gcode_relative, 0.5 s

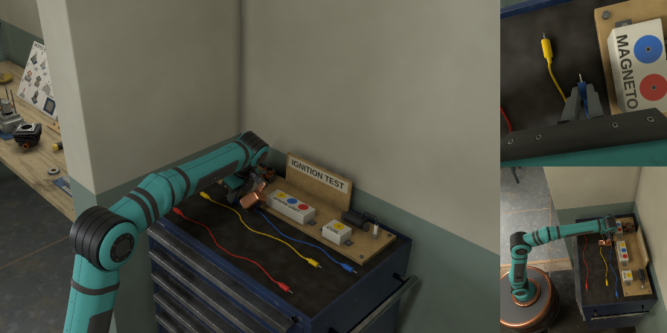R 814 171 18, 2 36 -93, 100 -1 2, 13. Camera -224 -867 991, 63 59 -50, 69 -73 1

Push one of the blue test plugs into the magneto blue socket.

G91 G1 X5.4 Y4.0 Z32.0 A-14.6 B-7.9 C12.4 S0.0
